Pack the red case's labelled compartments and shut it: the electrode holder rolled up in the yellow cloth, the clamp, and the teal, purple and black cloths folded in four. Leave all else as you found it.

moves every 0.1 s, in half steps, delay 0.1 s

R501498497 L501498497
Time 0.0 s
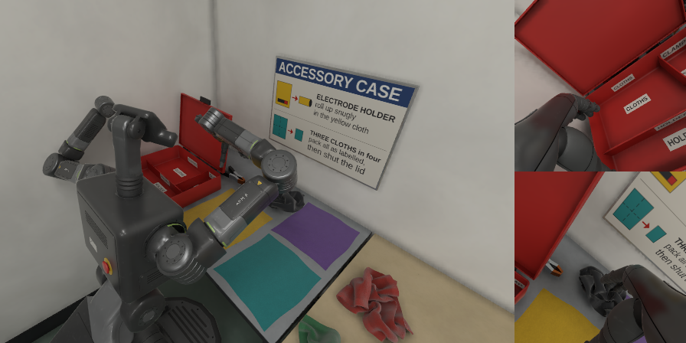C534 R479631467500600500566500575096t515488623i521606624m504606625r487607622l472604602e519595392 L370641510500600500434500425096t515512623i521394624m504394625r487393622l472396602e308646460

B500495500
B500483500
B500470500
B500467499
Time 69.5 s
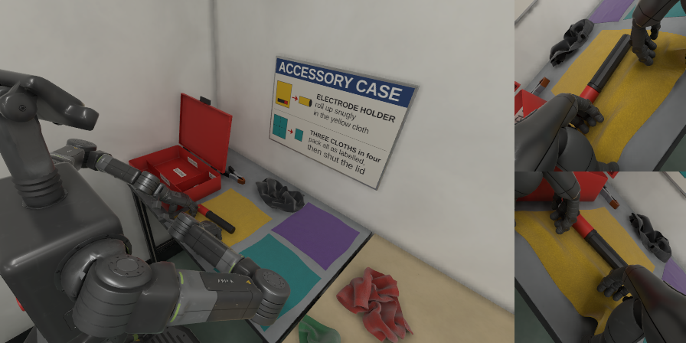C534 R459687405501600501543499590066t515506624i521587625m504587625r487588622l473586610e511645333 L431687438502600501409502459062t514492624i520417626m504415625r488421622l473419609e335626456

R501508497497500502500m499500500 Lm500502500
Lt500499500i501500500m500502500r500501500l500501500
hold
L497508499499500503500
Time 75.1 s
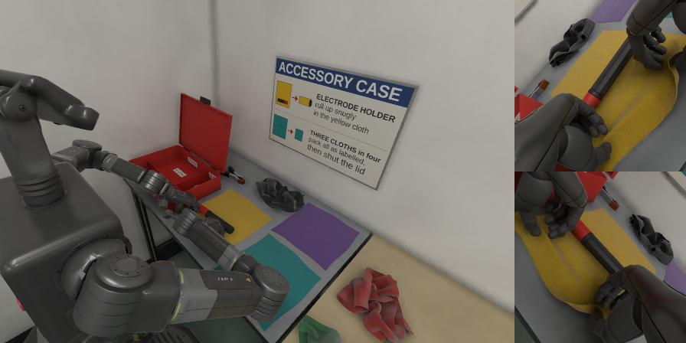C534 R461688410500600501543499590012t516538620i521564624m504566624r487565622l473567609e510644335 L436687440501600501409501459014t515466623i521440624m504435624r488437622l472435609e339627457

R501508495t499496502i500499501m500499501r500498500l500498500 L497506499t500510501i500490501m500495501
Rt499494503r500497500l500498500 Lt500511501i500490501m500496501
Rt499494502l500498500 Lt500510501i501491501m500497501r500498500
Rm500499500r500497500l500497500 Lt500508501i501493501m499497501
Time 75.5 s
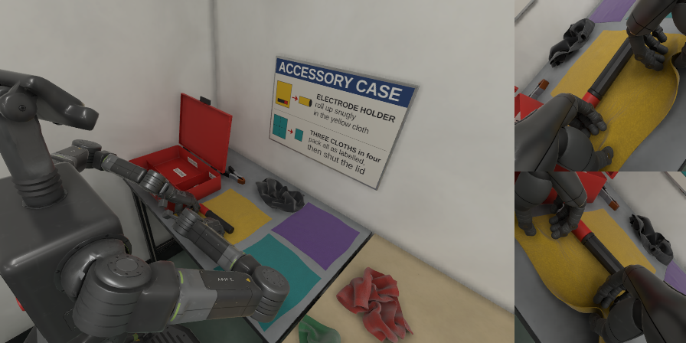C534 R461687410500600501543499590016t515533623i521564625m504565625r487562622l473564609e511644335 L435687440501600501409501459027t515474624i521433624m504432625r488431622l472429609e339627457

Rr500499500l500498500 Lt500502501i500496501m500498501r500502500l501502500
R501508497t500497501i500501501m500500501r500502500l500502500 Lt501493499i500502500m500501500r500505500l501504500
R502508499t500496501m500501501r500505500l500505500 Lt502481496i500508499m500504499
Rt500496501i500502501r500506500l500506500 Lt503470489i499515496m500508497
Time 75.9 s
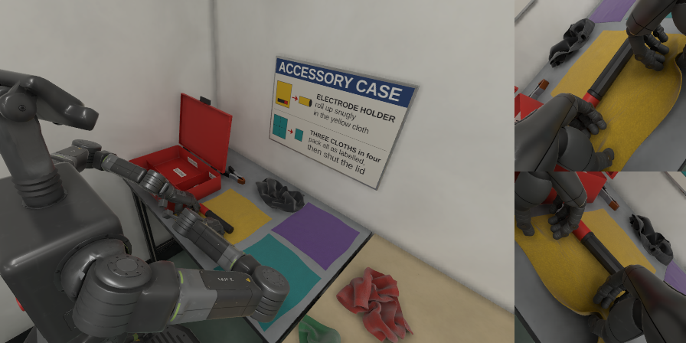C534 R461687410500600501543499590017t515532623i521564625m504565625r487562622l472564609e511644335 L435687440500600501409501459026t515473624i521432625m504431625r488434622l473432609e339627457

R502510499t500498501i500501501m500500501r500502500l500502500 L499506498t503469486i499518494m500510497r500502500l500502500
R503508501t500498501i500502501 Lt502482492i499513496r500503500l500503500
Rt500500501i500501500m500501500r500496500l500496500 L499504498t501490496i500510497m500504500r500504500l500504500
R504508500t501506499i500498500m500499500r500493500l500493500 L499506498t501492497r500504500l500504500
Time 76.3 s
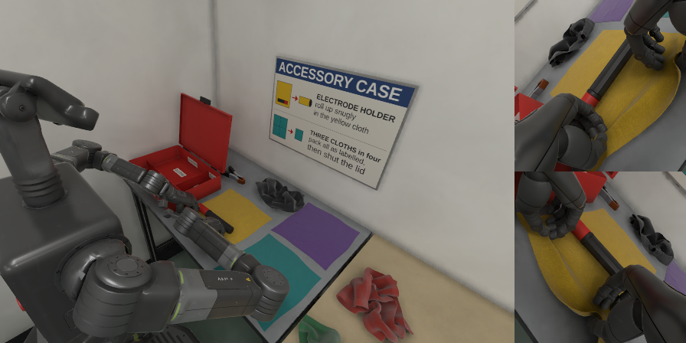C534 R461687410500600500543500591017t515530624i521562625m504563625r487564622l472566609e511644335 L435687440501600501409501459000t517452618i520439623m504441622r488438622l473436609e339627457

R505508501t501512496i500495498m500497499 L500508500t501493498i500510498m500502501r500503500l500504500
Rt502519494i500491498m500495499 Lt500495499i500509498r500503500
R504506502t502520492i500489496m500495498 Li500509498m500502500l500502500
R503506501t502515494i500490497m500496499r500499500l500499500 L499508498t500495499r500503500l500502500
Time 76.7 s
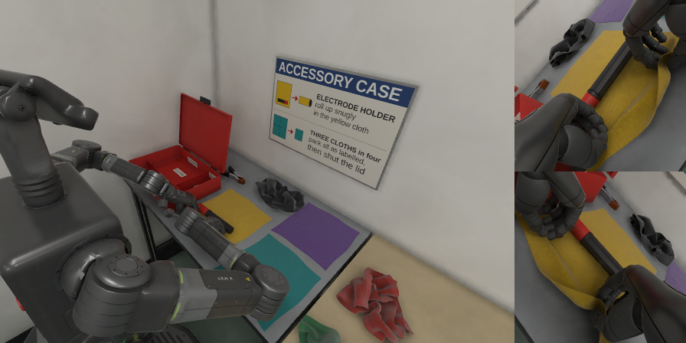C534 R462688411500600500543500590000t516544620i521558624m504560624r487558622l472560609e510644335 L435687440501600501409501459000t517452619i521440624m504442623r488442622l473440609e339627457

Rt502516493i499489496m500495498r500498500l500498500 Lt500493497i500510497m500502499
R503508501i499489496 L499506498l500502500
R504508502t502520490i499486495m500493498r500498500 Lt501487494i499514496m500504499
Rl500499500 Lt501485493i499515495
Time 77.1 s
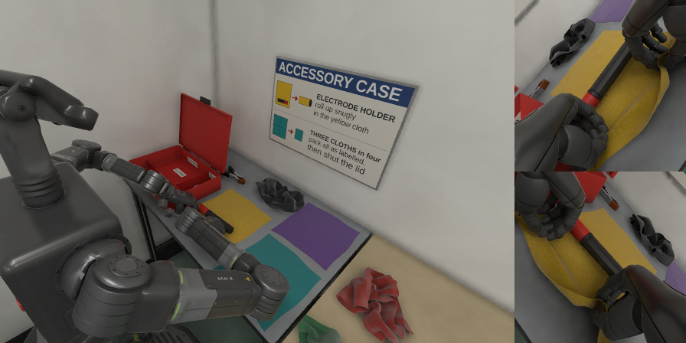C534 R462688411500600501542500591000t516544621i521557624m504559624r487556622l472558609e510644335 L435687440501600501409501458000t517452619i521440625m504444623r488444622l473442609e339627457

R504506502t503525487i499484494m501492497r500499500l500498500 L499508498t502480489i499518493m500506498r500501500l500501500
R505506504m501492497r500498500 Li499518493r500502500l500501500
Rt504527485i499483492m501491496 Lt502478488i499520492m501506498l500502500
R507508503t504527485i499482492m500490496r500498500l500498500 Lt502478487r500502500
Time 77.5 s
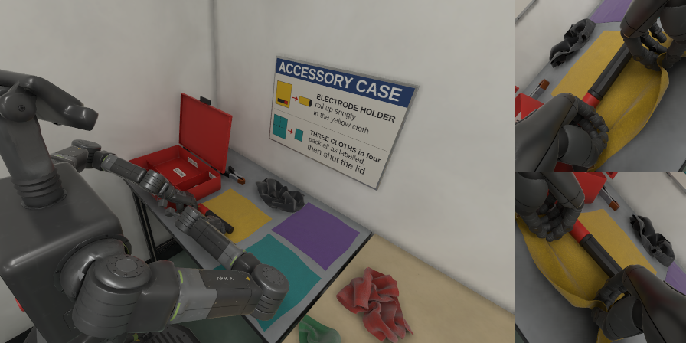C534 R462687412500600500542500591000t516544621i520557624m504558624r487554622l472557609e510644336 L435687440501600501409501458000t518451619i521440625m504447623r488445622l472443609e339627457

R507508503t504528485i500481492 Lt502477487i498521491m501505498
R507506503 L501508497i497522491m500505498r500502500l500501500
Rt504528484m501490496r500499500 Ll500501500
Rt503526485i493484493m501490496r500498500l501499500 Lt503477487
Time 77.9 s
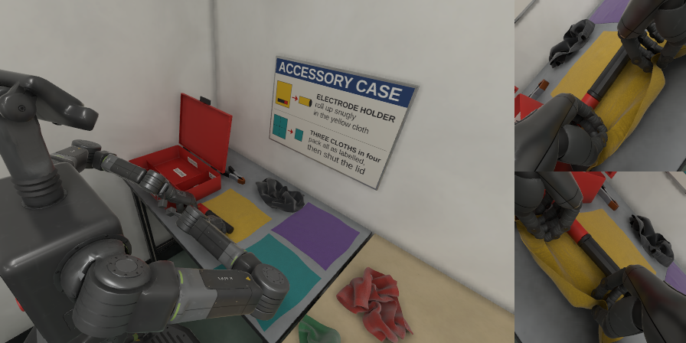C534 R463688413500600500543500590000t517547621i528553624m503557624r487553622l472555609e510644336 L435687439501600501409501459000t517450619i519439625m504448622r488447622l472445609e339627457

R500506500t503526485i491486494 L498506501i501523491m501504498l500501500
Rl500499500 Lm501504498
R502508499t504526485i493485493m501490496l500499500 L497508499i500524490m500504498r500501500l500501500
Rt506526485i498482492r500499500l500499500 Lt501481488l500501500
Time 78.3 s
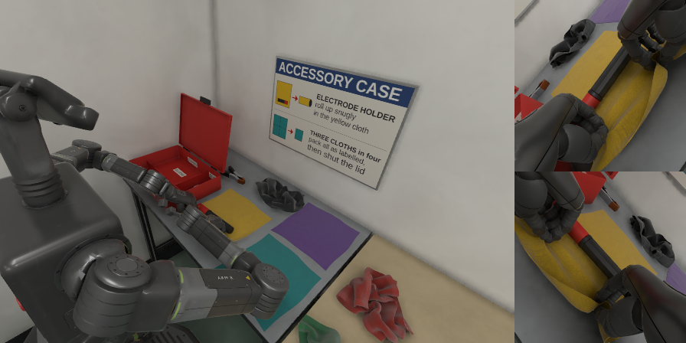C534 R462687413500600501542499591000t513548620i519554624m503557624r487551622l472554609e510644336 L435687440501600501409501458000t520446618i523440626m505451621r488448622l472446609e339627457

Ll500501500
Rl500499500 Lt503485491i494517493m500502500r500501500l500502500
Rm502489495 Lt503491494i495508496r500501500
R500498500500500500500t506527484 L500498500i496506498r500501500
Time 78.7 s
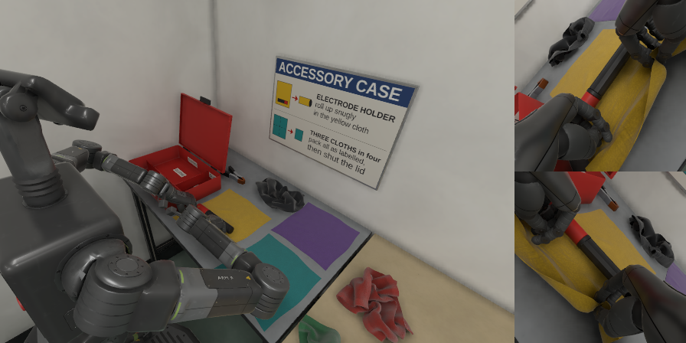C534 R463687413500600501543499591000t514547621i522553625m503556625r487551622l472553609e510644336 L435688440500600501409500458000t517435612i524456621m504453621r488449622l472447609e339627457

Li496507496m501503499r500501500
R500500500 Lt505493496i499510495m501503499
hold
hold
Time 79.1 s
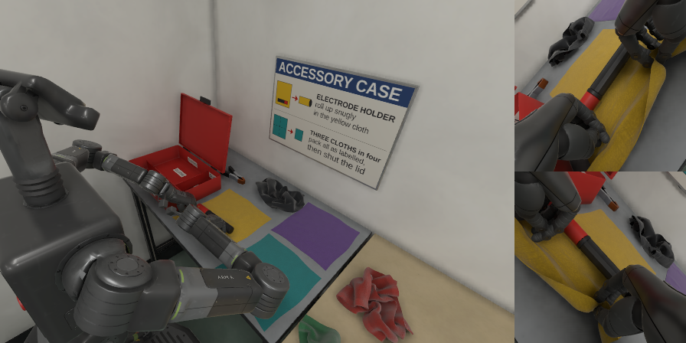C534 R463687413500600501542499591000t514547621i522553625m504557625r487551622l472553609e510644336 L435688440500600500409500458000t512435612i519454621m503452622r488450622l472448609e339627457

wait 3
L501496497t505497499i500507497m501501499r499498501l500498501
L501492497500502500500t502519509i501489503m500488503r499490502l497485503
L499488498500504500500t501545513i501466505m500468504r499472502l499474502
L499486498500504500500t497557512i501461504m500465504r499463499l501470499
L499482498500504500500t500558513i501464504r501472498l501479498
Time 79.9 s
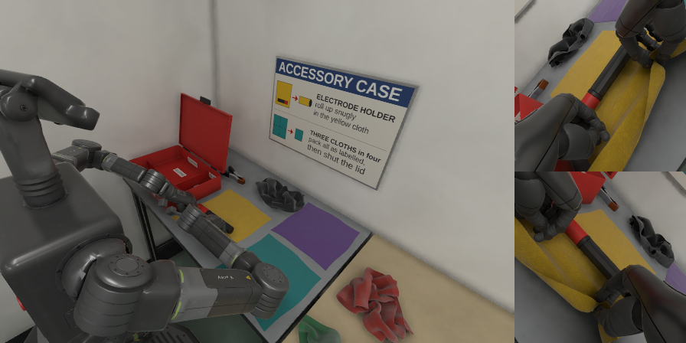C534 R463687413500600500542500591000t514547621i522553625m504557625r487551622l472553609e510644336 L435686440500600500408500460000t512443615i521444624m502436625r486432624l470428612e339626457

L499480498500506500500t503535502i500480499m501484499r501485498l501486497
R501498497 L499482498500506500500r501494499l501493498
R502494499 L498482497500506500500r500498500
R502490499 L499480498
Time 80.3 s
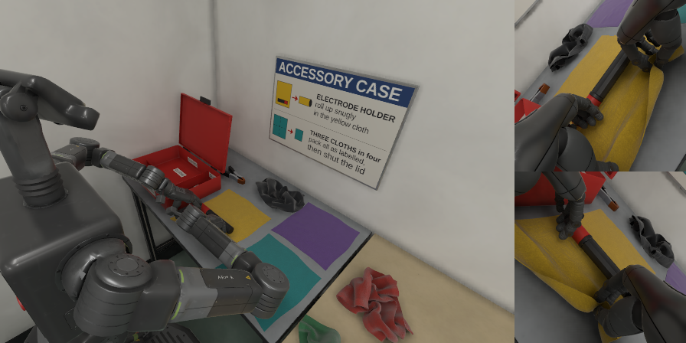C534 R463687413500600500542500591000t514547621i522553625m504557625r487551622l472553609e510644336 L435683440500600500407500463067t514494624i521412625m503412626r487410622l472411609e338625457

R500486500 L499480498500504500500t501500500r500501500l500498499
R500484500 L498482497500506500500
R500482500 L498482497500506500500
R502484499 L495482496
